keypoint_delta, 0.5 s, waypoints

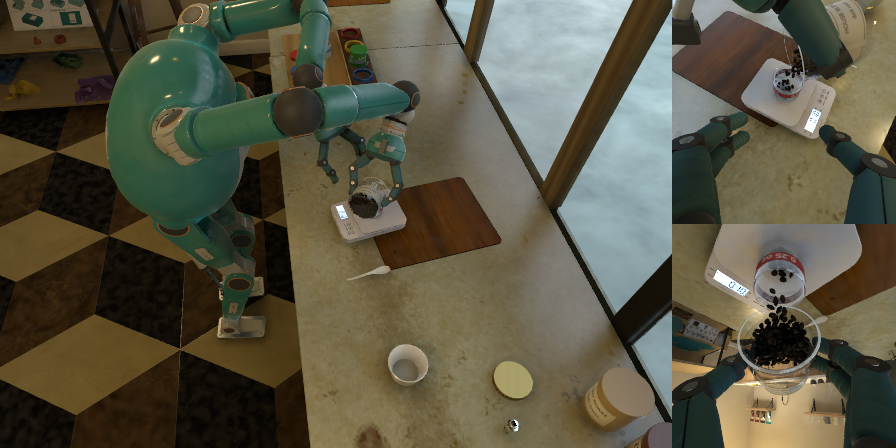R 91 855 776, -30 74 -60, 91 3 -41, 62, tips 0 -43 145, 12 37 146, -12 36 146. L 41 874 884, 42 78 -46, -73 0 -68, 78, tips 0 48 146, 12 -47 146, -12 -46 146. Base. Camera 983, 1 78 63, 100 -1 0

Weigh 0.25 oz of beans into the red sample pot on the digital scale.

R490494484525520512499517525t500539488i500468491m500468491 L497500496497501498504500504t500500500i500500500m500500500 B500500500
